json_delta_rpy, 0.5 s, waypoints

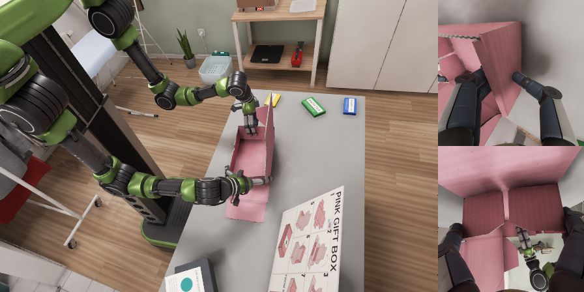R 553 -79 933, 8 75 -66, -99 11 0, 126, tips 0 -89 136, 12 82 140, -12 84 139. L 549 143 923, 19 -49 -85, 18 87 -46, 10, tips 0 10 142, 12 -19 146, -12 -16 147. Base. Camera 709 -564 1769, -28 57 -78, 96 21 -19

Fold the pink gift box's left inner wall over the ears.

{"right": {"position": {"x": 0.3, "y": -0.2, "z": -0.4}, "rotation": {"roll": 0.1, "pitch": -0.1, "yaw": 0.2}, "thumb": {"thumb_x": 0.0, "thumb_y": 3.5, "thumb_z": 2.0}, "index": {"index_x": 0.0, "index_y": -1.8, "index_z": 0.9}, "middle": {"middle_x": 0.0, "middle_y": -2.2, "middle_z": 2.0}}, "left": {"position": {"x": -0.4, "y": -1.6, "z": -2.1}, "rotation": {"roll": 17.1, "pitch": -4.4, "yaw": 5.9}, "grip": 0.00, "thumb": {"thumb_x": 0.0, "thumb_y": -9.8, "thumb_z": -3.4}, "index": {"index_x": 0.0, "index_y": 16.4, "index_z": -6.9}, "middle": {"middle_x": 0.0, "middle_y": 17.0, "middle_z": -8.5}}, "base": {"forward": 0.0, "left": -0.1, "turn_left": 0.0}}
